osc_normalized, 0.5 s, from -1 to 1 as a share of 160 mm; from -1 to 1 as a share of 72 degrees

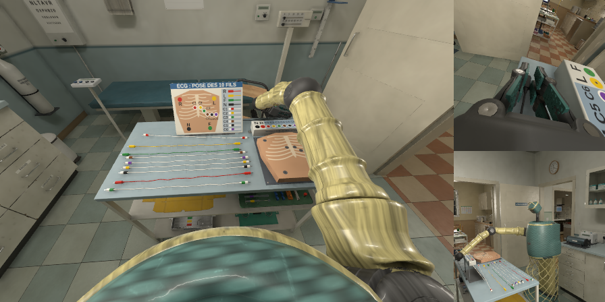R 968 -549 864, -7 -93 -37, -100 7 0, 14. Base. Head -8 47. Camera 130 -12 1456, 68 -9 -73, -14 -99 0

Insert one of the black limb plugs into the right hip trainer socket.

[-0.003, -0.012, 0.693, -0.001, 0.000, 0.036, 1.00, 0.000, 0.000, 0.000, 0.000, 0.000]
